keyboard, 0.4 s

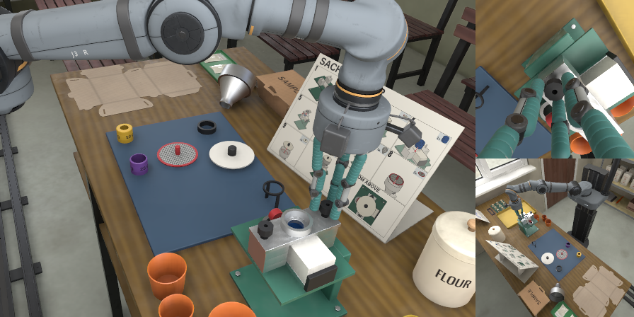R 183 489 535, -1 100 0, 49 0 -87, 26. Base. Camera 710, 4 60 80, 100 -7 0

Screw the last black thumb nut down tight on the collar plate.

> x15
